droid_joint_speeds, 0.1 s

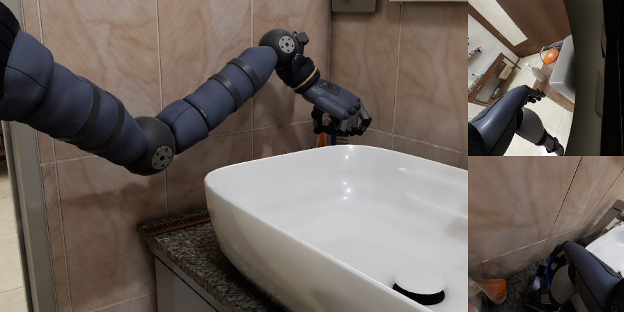R joints 52 17 32 68 -39 -82 59, 609 -627 134, 34 -7 -94, -14 -99 2, 18, tips 17 24 106, 17 69 108, 6 45 63, -10 42 56, -22 42 51. L joints 107 -2 -87 69 -110 86 -109, 602 -106 308, 0 0 -100, -100 0 0, 96, tips 15 12 123, 21 -106 124, 4 -106 125, -13 -107 122, -28 -104 102. Torso joints 606. Camera -471 -658 402, 94 22 -28, 22 -98 -1

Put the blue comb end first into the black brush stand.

[0.00, 0.00, 0.00, 0.00, 0.00, 0.00, 0.00, 0.97, 0.000, 0.000, 0.000, 0.000, 0.000, 0.000, 0.000, 0.000, 0.000, 0.000, 0.000, 0.000, 0.000, 0.000, 0.000, 0.00, 0.00, 0.00, 0.00, 0.00, 0.00, 0.00, 0.00, 0.000, 0.000, 0.000, 0.000, 0.000, 0.000, 0.000, 0.000, 0.000, 0.000, 0.000, 0.000, 0.000, 0.000, 0.000, 0.000]
